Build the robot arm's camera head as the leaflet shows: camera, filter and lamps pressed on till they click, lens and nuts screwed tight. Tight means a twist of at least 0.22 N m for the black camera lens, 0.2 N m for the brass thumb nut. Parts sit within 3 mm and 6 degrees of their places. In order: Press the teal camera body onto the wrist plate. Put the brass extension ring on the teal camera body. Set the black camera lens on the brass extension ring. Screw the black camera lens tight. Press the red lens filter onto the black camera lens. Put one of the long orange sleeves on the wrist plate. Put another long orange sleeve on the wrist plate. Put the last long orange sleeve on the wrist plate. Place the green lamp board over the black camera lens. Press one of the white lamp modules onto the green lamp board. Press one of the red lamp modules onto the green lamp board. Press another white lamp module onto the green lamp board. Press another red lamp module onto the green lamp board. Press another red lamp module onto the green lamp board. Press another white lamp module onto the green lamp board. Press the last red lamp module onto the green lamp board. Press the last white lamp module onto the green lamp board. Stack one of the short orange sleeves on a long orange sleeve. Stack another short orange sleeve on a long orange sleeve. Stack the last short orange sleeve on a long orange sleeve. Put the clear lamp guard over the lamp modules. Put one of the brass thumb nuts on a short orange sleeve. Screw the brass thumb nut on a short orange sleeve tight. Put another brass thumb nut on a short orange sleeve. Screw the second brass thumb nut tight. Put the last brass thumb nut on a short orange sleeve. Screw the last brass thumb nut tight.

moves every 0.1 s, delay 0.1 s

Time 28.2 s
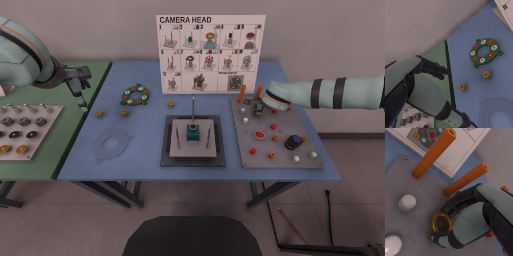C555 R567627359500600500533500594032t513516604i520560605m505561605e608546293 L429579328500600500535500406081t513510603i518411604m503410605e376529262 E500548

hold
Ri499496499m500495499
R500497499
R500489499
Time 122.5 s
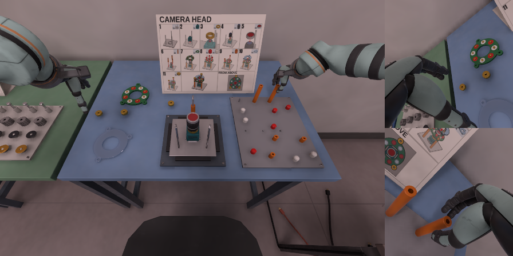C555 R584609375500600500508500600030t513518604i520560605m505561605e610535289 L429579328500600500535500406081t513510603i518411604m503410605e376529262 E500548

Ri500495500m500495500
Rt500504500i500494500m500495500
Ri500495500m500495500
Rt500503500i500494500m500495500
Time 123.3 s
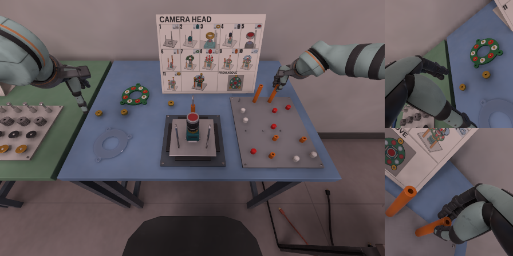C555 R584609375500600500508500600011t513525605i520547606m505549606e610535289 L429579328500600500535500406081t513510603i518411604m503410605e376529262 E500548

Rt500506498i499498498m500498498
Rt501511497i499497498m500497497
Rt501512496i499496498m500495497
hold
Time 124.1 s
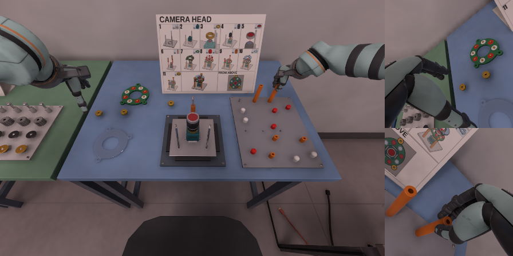C555 R584609375500600500508500600008t513527604i520546605m505549605e610535289 L429579328500600500535500406081t513510603i518411604m503410605e376529262 E500548

hold
R500489499
R499480499
R495475496
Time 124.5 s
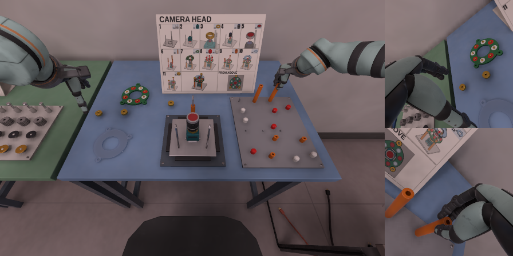C555 R584607375500600500508500600008t513527604i520546605m505549605e610534289 L429579328500600500535500406081t513510603i518411604m503410605e376529262 E500548

R489472492e498483496
R476476484
R461481476
R455483472
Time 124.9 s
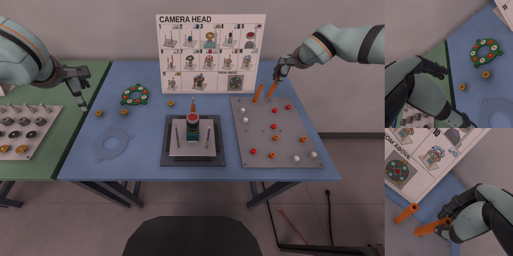C555 R576597370500600500508500600008t513527604i520546605m505549605e610527286 L429579328500600500535500406081t513510603i518411604m503410605e376529262 E500548

R455484472
R455484472
R455484471
R455484471
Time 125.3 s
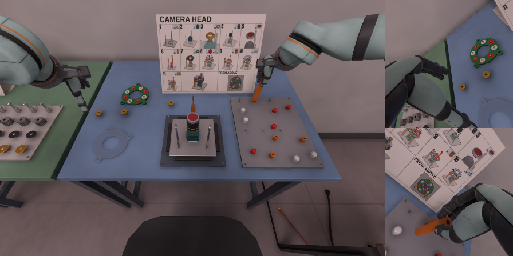C555 R556590358500600500508500600008t513527604i520546605m505549605e607521286 L429579328500600500535500406081t513510603i518411604m503410605e376529262 E500548

R454484472
R455484472
R455484472
R455484472
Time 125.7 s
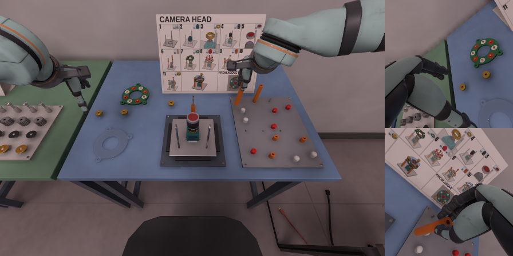C555 R536584346500600500508500600008t513527604i520546605m505549605e599514289 L429579328500600500535500406081t513510603i518411604m503410605e376529262 E500548

R456484472
R456484472
R456484472
R456484471t501510497i499496499
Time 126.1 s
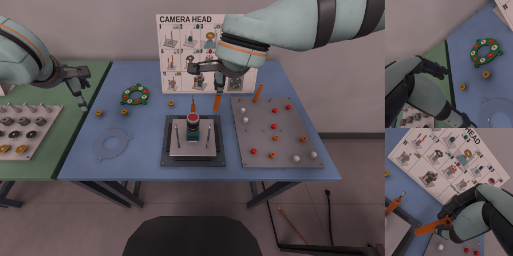C555 R517577334500600500508500600008t513527604i520546605m505549605e585507293 L429579328500600500535500406081t513510603i518411604m503410605e376529262 E500548

R456484471
R456484472
R458486473
R468494479
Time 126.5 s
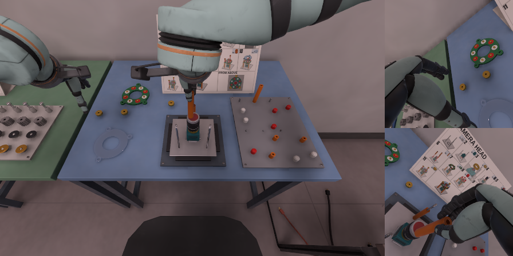C555 R497571321500600500508500600008t513527604i521546605m505549605e568501293 L429579328500600500535500406081t513510603i518411604m503410605e377529262 E500548

R480501486
R491502493500500501500
hold
R502499499
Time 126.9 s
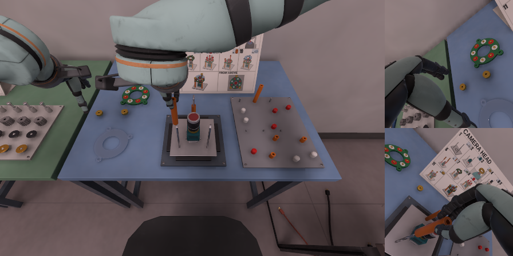C555 R489571316500600500508500600008t513527604i521546605m505549605e558500293 L430579328500600500535500406081t513510603i518411604m503410605e377529262 E500548

hold
hold
hold
hold
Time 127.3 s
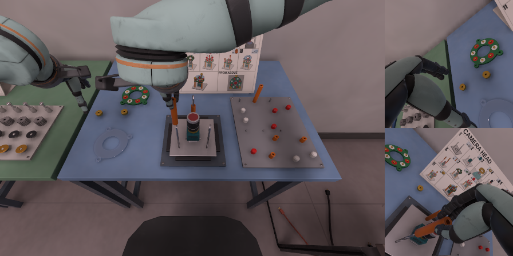C555 R489571316500600500508500600008t513527604i521546605m505549605e557500293 L429579328500600500535500406081t513510603i518411604m503410605e377529262 E500548

R502499499
hold
hold
hold
R502501500
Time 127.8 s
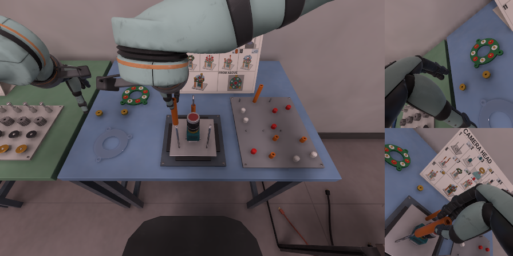C555 R489571316500600500508500600008t513527604i521546605m505549605e558500293 L429579328500600500535500406081t513510603i518411604m503410605e377529262 E500548

R502504500
R502505500
R502505499
R501503499
